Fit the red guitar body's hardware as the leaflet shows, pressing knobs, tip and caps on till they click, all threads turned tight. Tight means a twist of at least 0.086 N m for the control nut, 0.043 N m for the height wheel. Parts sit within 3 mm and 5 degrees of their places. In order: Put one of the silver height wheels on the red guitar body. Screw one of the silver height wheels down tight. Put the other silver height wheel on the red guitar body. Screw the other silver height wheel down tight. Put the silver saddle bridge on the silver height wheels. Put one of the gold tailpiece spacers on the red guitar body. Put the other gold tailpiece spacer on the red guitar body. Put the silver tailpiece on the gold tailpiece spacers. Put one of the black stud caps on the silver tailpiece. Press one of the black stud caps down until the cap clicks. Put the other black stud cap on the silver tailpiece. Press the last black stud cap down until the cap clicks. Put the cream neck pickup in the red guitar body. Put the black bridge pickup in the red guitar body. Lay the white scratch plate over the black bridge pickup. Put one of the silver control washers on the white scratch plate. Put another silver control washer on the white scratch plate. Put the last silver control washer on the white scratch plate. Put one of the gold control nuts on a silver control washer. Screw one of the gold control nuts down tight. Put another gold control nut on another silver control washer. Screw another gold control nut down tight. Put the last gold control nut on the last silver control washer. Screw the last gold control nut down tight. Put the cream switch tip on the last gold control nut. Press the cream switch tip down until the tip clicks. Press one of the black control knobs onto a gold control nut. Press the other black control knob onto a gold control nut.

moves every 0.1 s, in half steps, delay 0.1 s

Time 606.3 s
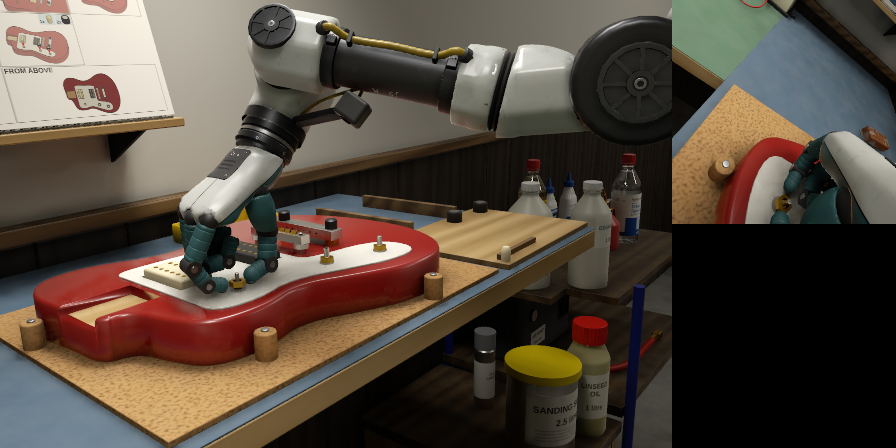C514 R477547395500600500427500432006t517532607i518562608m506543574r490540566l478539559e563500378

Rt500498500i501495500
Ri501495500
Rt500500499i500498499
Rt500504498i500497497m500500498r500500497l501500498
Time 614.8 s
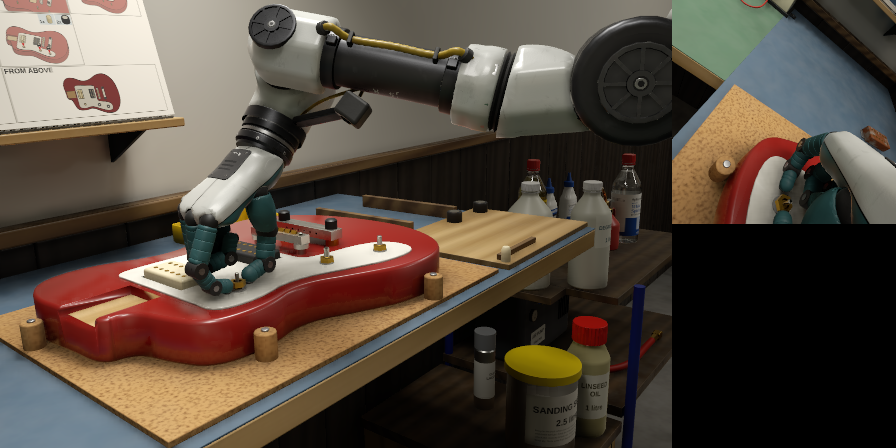C514 R477547395500600500427500432006t511532606i525561609m507544570r490541562l478541557e563500378

Rt497504499i503495499
Rt502506499i497493498
Rt505508498i495492497
Rt506506499
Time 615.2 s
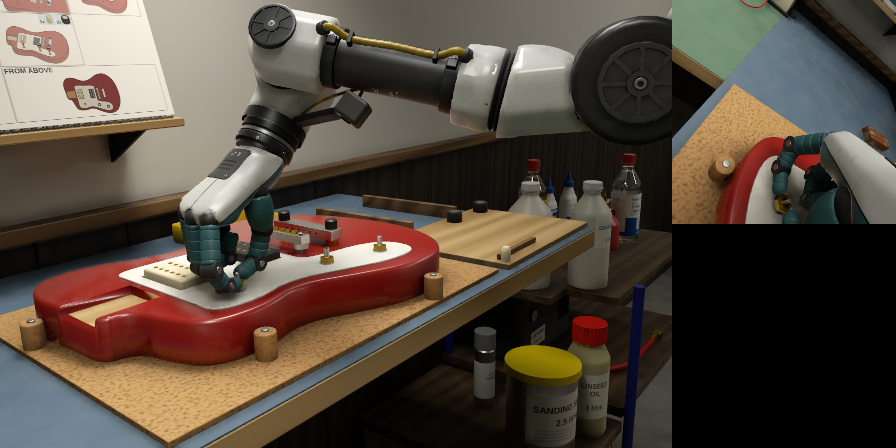C514 R477547395500600500427500432000t509536606i527555608m507544570r490541562l478541557e563500378

Ri497496498
Rt505504498i496496497
Rt506504498
Rt506504498i496496497
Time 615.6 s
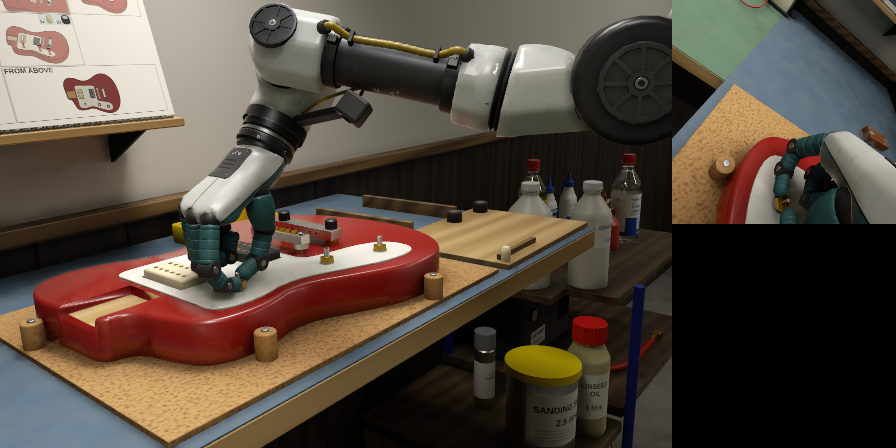C514 R477547395500600500427500432000t511535607i524556609m507544570r490541562l478541557e563500378

Rt507505498i496496497
Rt506505497
Rt506506497i498495497
hold
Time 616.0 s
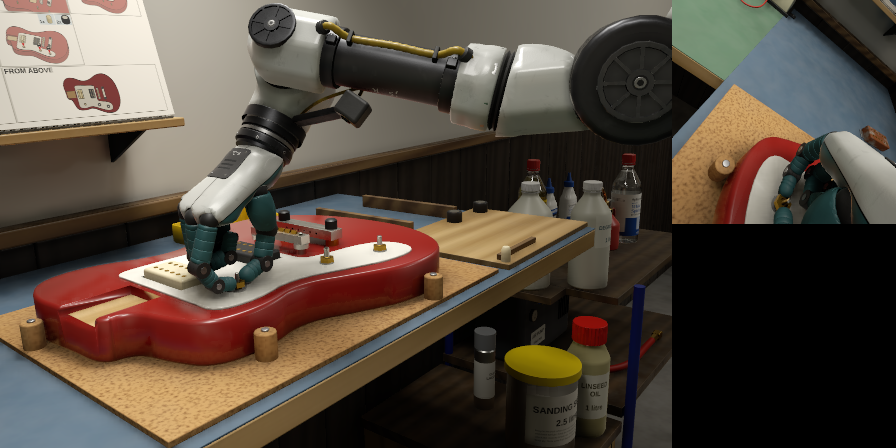C514 R477547395500600500427500432002t517534607i520558609m507544570r490541562l478541557e563500378

Rt502499500i498501500
Rt502498499i499504499
Rt501497499i499505499
Rt499498500i502503500
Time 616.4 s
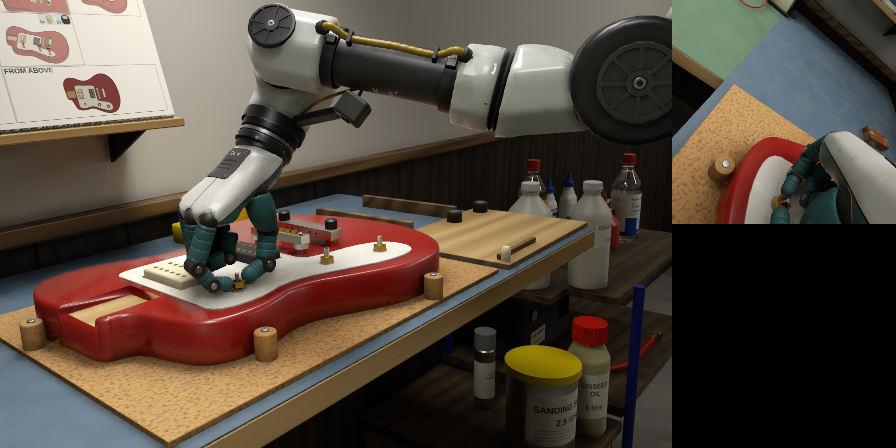C514 R477547395500600500427500432006t519532606i518561608m507544570r490541562l478541557e563500378

Rt494500500i506501500
Rt490501501i509498500
Rt489502500i508496500
Rt494503500i504495500
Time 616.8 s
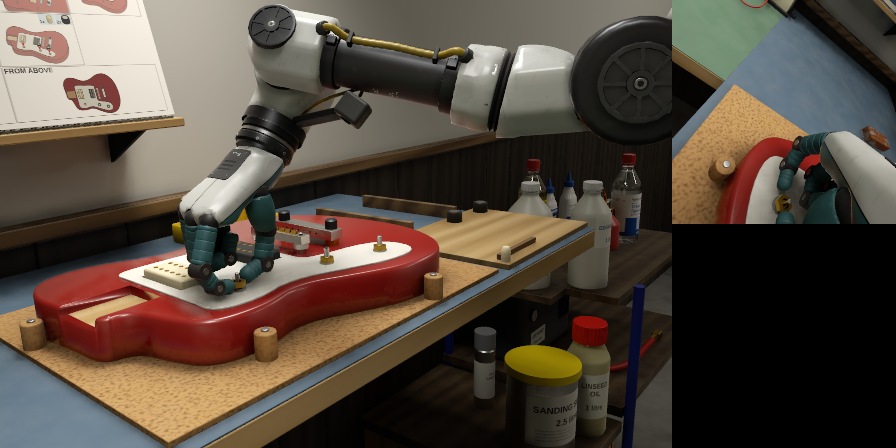C514 R477547395500600500427500432006t511532606i526561608m507544570r490541562l478541557e563500378

Rt500505499i499494499
Rt505508499i496492498
Rt505508498i495493497
Rt505505499
